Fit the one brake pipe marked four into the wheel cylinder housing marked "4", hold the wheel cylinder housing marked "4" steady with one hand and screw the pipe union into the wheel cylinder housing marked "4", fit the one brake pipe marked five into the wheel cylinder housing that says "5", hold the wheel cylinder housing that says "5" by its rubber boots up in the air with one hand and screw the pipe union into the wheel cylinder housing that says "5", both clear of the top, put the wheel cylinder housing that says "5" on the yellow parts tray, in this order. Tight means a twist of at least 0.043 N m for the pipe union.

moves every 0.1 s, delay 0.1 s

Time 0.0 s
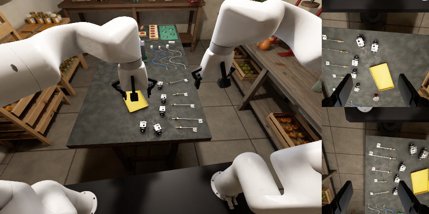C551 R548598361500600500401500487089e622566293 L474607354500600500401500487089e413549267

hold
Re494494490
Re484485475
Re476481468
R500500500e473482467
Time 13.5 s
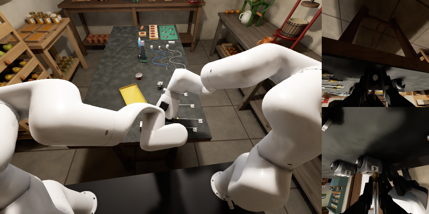C551 R496650345458573446579501439010e566551297 L498660338480586546408500461026e427551274

R500501500500499499510
R500501499501489499500
R500500499502477499500
R499499500503462499500
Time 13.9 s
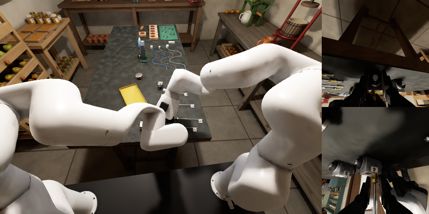C551 R496650344467574442588501452020e562552300 L498660337480587546408500461026e427551274

R500500500504450499500
R500500499503444499500
R502500500502442499500
R501500501501442499500
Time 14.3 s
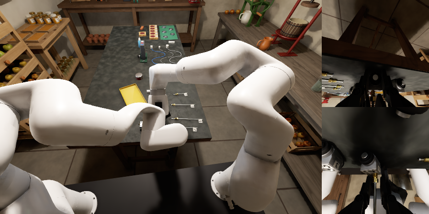C551 R497650344516578439596501526020e547558307 L498660337480587546408500461026e427551274

R501500501500442498500
R500499501499443497500
R500499501498443496500
R499499501498452496500
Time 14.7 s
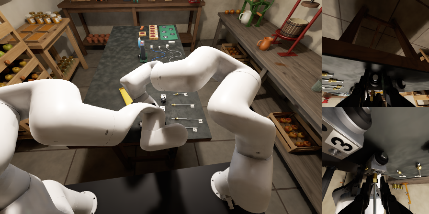C551 R497650344558576470545501589020e539562306 L498660338481587546408500461026e427551274

R499500502499465496500
R500499502500480497500
R499499500501493499480e501499500
R500500500501507500500
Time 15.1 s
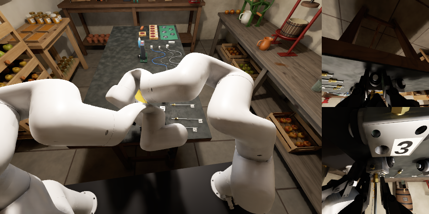C551 R496650345567573490514500599020e538562303 L498660338481587546408500462026e427551274

R501500500500519500500
R500500500500532500500
R500500500500541500500
R500501500500546500500
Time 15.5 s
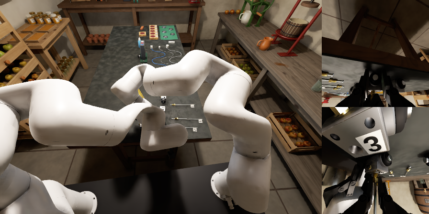C551 R497650345557574464553500585010e537564309 L498660337481587546408500462026e427551274

R500501499499548500500
R500501499500548500500
R499501499500547499500
R499501499500547499500
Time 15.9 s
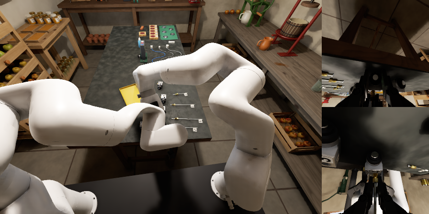C551 R496650345520573435595500530010e545561312 L498660338481586546408500462026e427551274

R499501500500547500500
R500501500500547500500
R500501500500547500500
R500501500500538500500
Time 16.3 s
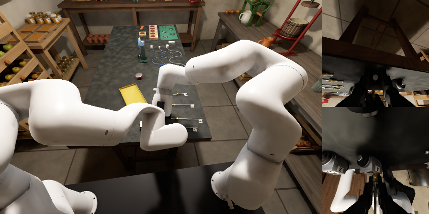C551 R496650345474573437593501462010e559553303 L498660338481587546408500462026e427551274

R500501500499527499510
R500500500500505499500
R501500499502483498500
R499500500504463498500
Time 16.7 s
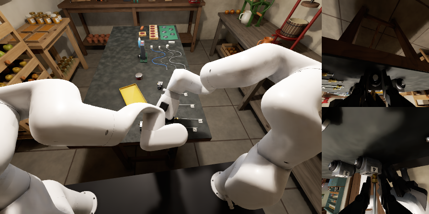C551 R496650345467574441588500452020e562552300 L498660337480587546408500461026e427551274

R500500498504450499500
R500500500503443499500
R501500500502442499500e463518513
R501500500501441499500
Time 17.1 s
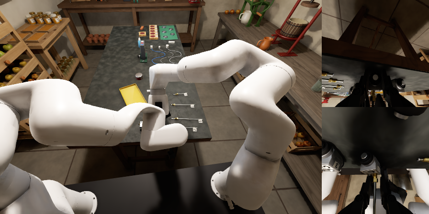C551 R496651344516578439596501527020e548558308 L498660337480587546408500461026e427551274

R501500500499442499500
R500499502498442497500
R500500501498444496500
R498499501499452496500
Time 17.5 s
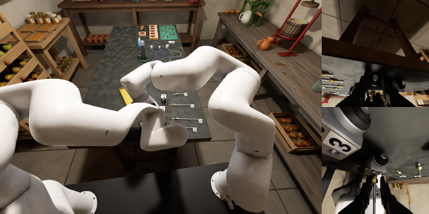C551 R497651345558576470545501589020e539562307 L498660337481587546408500462026e427551274

R499499501500465496500
R499499501500480497500
R499499500500491499500
hold
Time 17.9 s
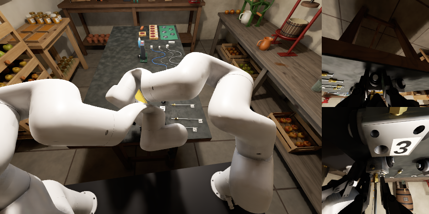C551 R497650345567573490514501599020e538562304 L498660337481587546408500462026e427551274

hold
R500499499500510500480
R500499499500521500500
R501500502500534500500
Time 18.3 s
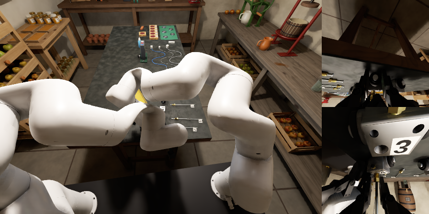C551 R497650345565573481528500596011e538563306 L498660337481586546408500462026e427551274

R500500499500542500500
R500500500500546500500
R500500499500547500500
R499500499500547500500e517492503
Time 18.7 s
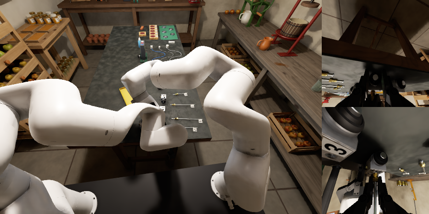C551 R496650345540574445580500560010e541563312 L498660337481587546408500462026e427551274

R499500499499547500500e521488496
R499500500499548500500
R499500500500547499500
R499500500500547499500
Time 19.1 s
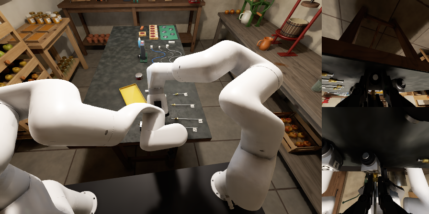C551 R496650345495573432600500494010e551557308 L498660338481587546408500462026e427551274

R500500500500545500500
R500500500500538500500
R500500500500526499510
R500500500500503499500
